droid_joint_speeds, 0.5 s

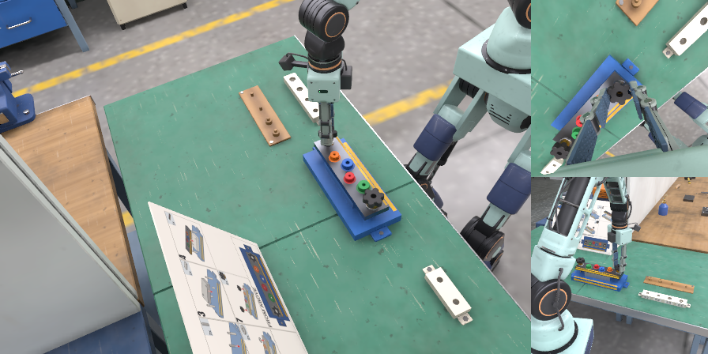R joints 41 28 29 107 -17 49 -137, 475 -142 105, 1 0 -100, -73 -68 0, 38. Torso joints 327. Camera 927 397 841, -28 -56 -78, -79 59 -13

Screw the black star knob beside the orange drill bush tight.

[-0.37, -0.07, -0.46, 0.01, 0.27, -0.05, 1.83, 1.00, 0.000]
